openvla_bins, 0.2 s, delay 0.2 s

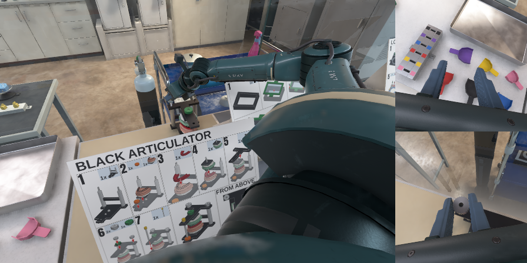R -102 -135 729, -54 19 82, 65 -52 55, 23. L -641 228 163, -39 12 91, 83 -39 40, 43. Base. Head -49 43. Camera 1417, 0 -73 -69

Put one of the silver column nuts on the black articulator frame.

129 130 130 128 128 128 0 128 128 128 128 128 128 100 128 128 128 128 128
